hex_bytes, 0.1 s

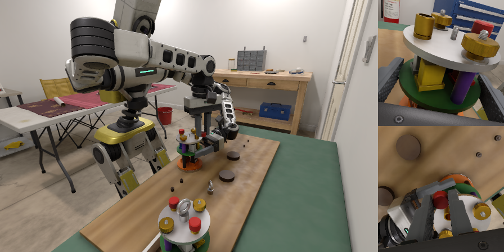R 40 253 592, 1 100 -1, -90 0 -44, 20. L -4 339 640, -83 9 -56, -56 -1 83, 94. Base. Camera 424, -1 36 93, 100 2 0

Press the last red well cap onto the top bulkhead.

79880D832800800800FFF8008008008008008003BB800800800
